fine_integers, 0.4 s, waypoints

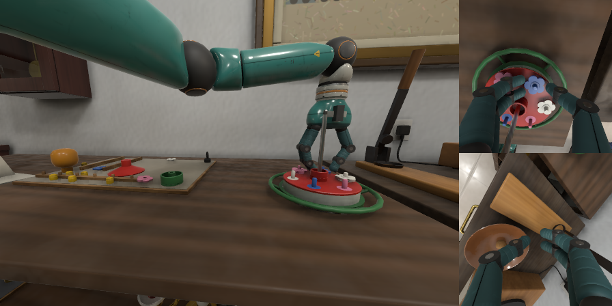R 694 -243 159, 25 31 -92, 37 85 39, 15, tips 0 -17 145, 12 16 147, -12 16 147. L 590 42 54, 0 1 -100, 45 -89 -1, 32, tips 0 25 145, 12 -24 147, -12 -24 147. Base. Head 31 10. Camera 172 48 145, 84 51 -17, 52 -85 0
69396,-24310,15938,6192,28392,5387,1543,0,-1687,14548,1151,1563,14713,-1151,1568,14691,59018,4222,5438,-30488,-7325,42,3195,0,2504,14529,1152,-2445,14650,-1151,-2356,14663,0,0,0,5464,1719

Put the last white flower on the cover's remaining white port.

69386,-24315,15960,6192,28390,5390,1527,0,-1672,14547,1152,1574,14708,-1152,1579,14687,59473,9488,8599,-29595,-10377,38,3466,0,2648,14531,1152,-2545,14650,-1152,-2514,14660,18,0,0,5443,1719
